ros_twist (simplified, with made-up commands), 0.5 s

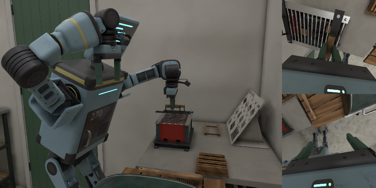R 326 -267 440, 0 0 -100, 0 -100 0, 110. L 416 243 232, -2 20 -98, 13 -97 -20, 17. Base. Camera 772 -968 532, -41 90 -18, 91 41 -2

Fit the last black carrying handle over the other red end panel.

right_twist: {linear: {x: 0.000, y: 0.000, z: 0.000}, angular: {x: 0.00, y: 0.00, z: 0.00}}
right_gripper: {position: 0.110}
left_twist: {linear: {x: 0.008, y: -0.045, z: -0.056}, angular: {x: 0.00, y: 0.00, z: 0.00}}
left_gripper: {position: 0.000}
cmd_vel: {linear: {x: 0.000, y: 0.000}, angular: {z: 0.000}}
